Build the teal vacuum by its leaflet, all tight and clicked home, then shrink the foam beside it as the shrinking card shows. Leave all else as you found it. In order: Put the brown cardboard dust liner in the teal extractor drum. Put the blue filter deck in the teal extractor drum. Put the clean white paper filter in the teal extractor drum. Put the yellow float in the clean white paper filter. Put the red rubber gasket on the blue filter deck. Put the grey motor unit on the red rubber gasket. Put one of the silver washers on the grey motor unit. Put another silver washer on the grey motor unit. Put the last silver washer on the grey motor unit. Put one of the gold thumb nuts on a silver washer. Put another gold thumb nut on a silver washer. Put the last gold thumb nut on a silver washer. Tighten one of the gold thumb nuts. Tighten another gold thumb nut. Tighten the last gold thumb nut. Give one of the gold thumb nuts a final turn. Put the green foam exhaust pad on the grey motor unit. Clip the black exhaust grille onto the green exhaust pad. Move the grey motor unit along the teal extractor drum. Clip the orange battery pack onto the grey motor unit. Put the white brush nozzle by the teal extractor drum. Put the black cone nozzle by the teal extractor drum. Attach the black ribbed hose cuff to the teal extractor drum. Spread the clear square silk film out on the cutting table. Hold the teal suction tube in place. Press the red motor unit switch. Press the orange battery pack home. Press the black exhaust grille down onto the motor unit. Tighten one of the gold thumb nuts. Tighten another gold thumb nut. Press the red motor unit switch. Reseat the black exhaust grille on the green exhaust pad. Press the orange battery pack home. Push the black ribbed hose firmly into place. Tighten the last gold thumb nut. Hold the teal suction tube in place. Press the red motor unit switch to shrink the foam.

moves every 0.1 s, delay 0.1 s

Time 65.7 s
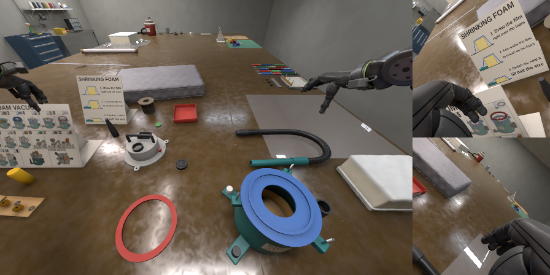C543 R586554352494597525480474595081t513490603i518589604m503590605r489590602l476588586e624536253 L350562360502600497549496413051t513493605i520429605m505429605r491466555l482467550e382537272 E500543

B498527514
B497535519
B496543524
B495550527
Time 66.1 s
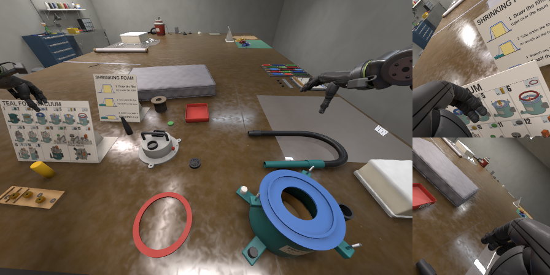C543 R585554352494597525480474595081t513490603i518589604m503590605r489590602l476588586e626536252 L350562360502600497549496413051t513493605i520429605m505429605r491466555l482467550e384537273 E500543

B494556529
B493559532
B493562534
B493564534
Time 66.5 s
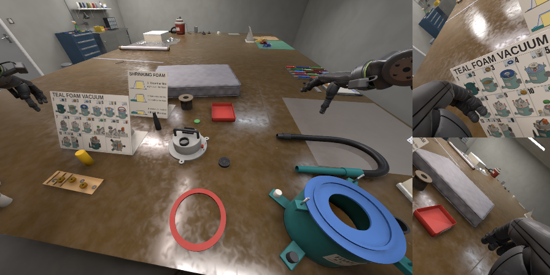C543 R586554352495597525480474595081t513490603i518589604m503590605r489590602l476588586e628536251 L350562360502600497549496413051t513493605i520429605m505429605r491466555l482467550e386537273 E500543

B493564534
B494561534
B494558532
B494555529
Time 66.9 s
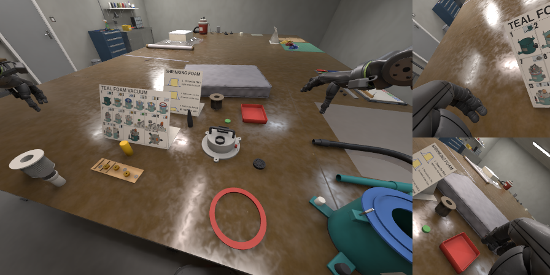C543 R586553352495597525480474595081t513490603i518589604m503590605r489590602l476588586e629536251 L351562360502600497549496413051t513493605i520429605m505429605r491466555l482467550e387537273 E500543

B495549526
B496542523
B497535519
B498527515
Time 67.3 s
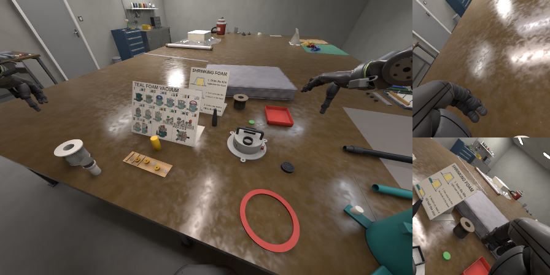C543 R586553352495597525480474595081t513490603i518589604m503590605r489590602l476588586e628536252 L351562360502600497549496413051t513493605i520429605m505429605r491466555l482467550e386537273 E500543

B498517510
B499507504
hold
hold
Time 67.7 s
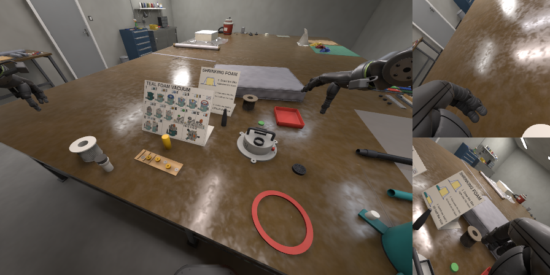C543 R587553352495597525480474595081t513490603i518589604m503590605r489590602l476588586e625536253 L351562360502600497549496413051t513493605i520429605m505429605r491466555l482467550e383537272 E500543

hold
hold
hold
hold
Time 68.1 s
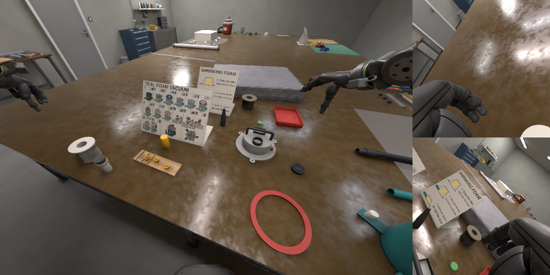C543 R586554352495597525480474595081t513490603i518589604m503590605r489590602l476588586e624536253 L350562360502600497549496413051t513493605i520429605m505429605r491466555l482467550e382537272 E500543

hold
hold
hold
hold
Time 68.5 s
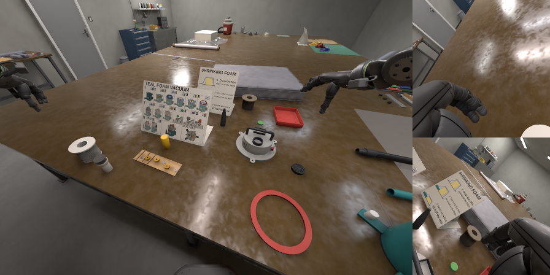C543 R586553352495597525480474595081t513490603i518589604m503590605r489590602l476588586e624536253 L350562360502600497549496413051t513493605i520429605m505429605r491466555l482467550e382537272 E500543

hold
E505500
E527500
E558500
E586500
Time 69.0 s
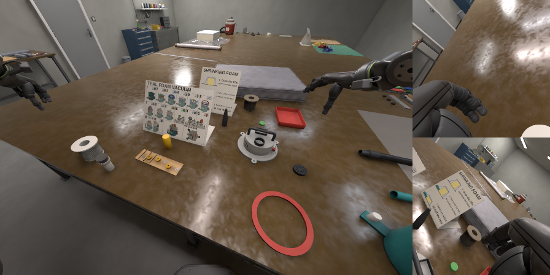C543 R590553349495597525483474595081t513490603i518589604m503590605r489590602l476588586e625536249 L355562365502600497547496412051t513493605i520429605m505429605r491466555l482467550e384537275 E502543

E597500
E587500
E558500
hold
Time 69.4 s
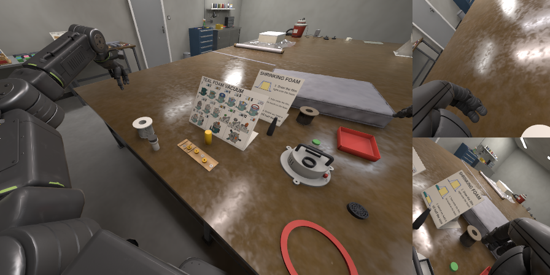C543 R628553307505597525519474595081t513490603i518589604m503590605r489590602l476588586e624536201 L415562408500600496511496401051t513493605i520429605m505429605r491466555l482467550e409537315 E523543

hold
hold
hold
hold
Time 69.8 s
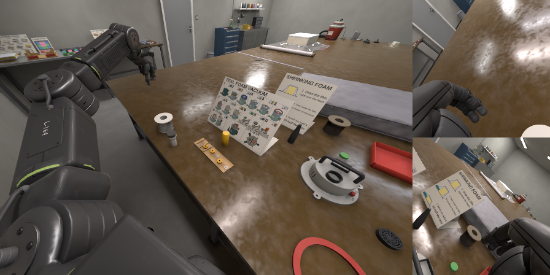C543 R635553294508597525529474592081t513490603i518589604m503590605r489590602l476588586e620536189 L434562416500600496501496400051t513493605i520429605m505429605r491466555l482467550e418537323 E529543

hold
L500520499
L499542499
L499558499
L498562499
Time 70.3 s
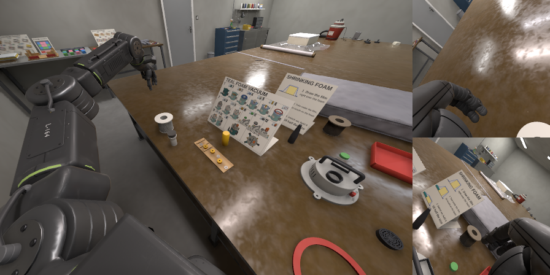C543 R635554294508597525529474592081t513490603i518589604m503590605r489590602l476588586e620536189 L434571416500600496501496400051t513493605i520429605m505429605r491466555l482467550e416540323 E529543

L499563499
L499562499
L499562499e500517502
L499559499
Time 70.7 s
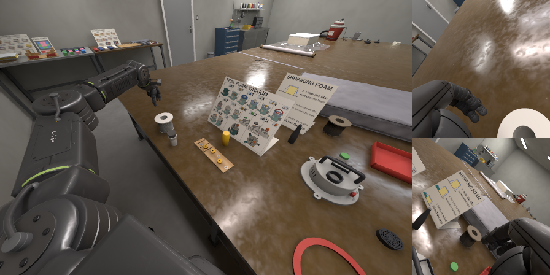C543 R635553294508597525529474592081t513490603i518589604m503590605r489590602l476588586e620536189 L434592417500600496501496400051t513493605i520429605m505429605r491466555l482467550e413548322 E529543

L499541499
L499521499
hold
L500500498
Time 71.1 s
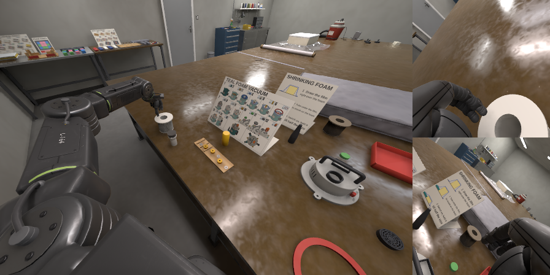C543 R635553294508597524529474592081t513490603i518589604m503590605r489590602l476588586e620536188 L433606417500600496500496400051t513493605i520429605m505429605r491466555l482467550e413552323 E529543

hold
hold
L505499488
L510499480501500500500
